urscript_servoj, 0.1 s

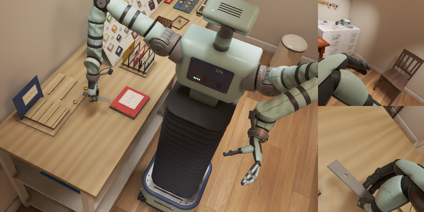R joints -7 117 -58 119 7 0 89, 180 -499 104, -30 2 -95, 95 13 -30, 16, tips 12 25 104, 20 53 105, 5 53 105. L joints -20 145 32 126 -145 48 -8, 497 205 498, 68 -58 -44, -61 -78 9, 81, tips 13 10 103, 18 -89 104, 3 -89 105. Torso joints 341. Base. Camera 1059 99 1322, -62 -18 -76, -41 90 11
servoj([-0.1139, 2.0341, -1.0181, 2.0736, 0.1206, 0.0068, 1.5593]) # right
rq_move(205) # right
set_thumb([0.012, 0.025, 0.104]) # right
set_index([0.020, 0.053, 0.105]) # right
set_middle([0.005, 0.053, 0.105]) # right
servoj([-0.3505, 2.5318, 0.5630, 2.2020, -2.5234, 0.8325, -0.1309]) # left
rq_move(0) # left
set_thumb([0.013, 0.010, 0.103]) # left
set_index([0.018, -0.089, 0.104]) # left
set_middle([0.003, -0.089, 0.105]) # left
set_torso([0.341])
set_base([0.000, 0.000, 0.0000])

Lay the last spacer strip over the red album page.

servoj([-0.0031, 1.9619, -1.1375, 2.2285, 0.0559, -0.2700, 1.7810]) # right
rq_move(251) # right
set_thumb([0.014, 0.033, 0.102]) # right
set_index([0.019, 0.049, 0.104]) # right
set_middle([0.005, 0.050, 0.104]) # right
set_base([0.000, 0.000, 0.0003])
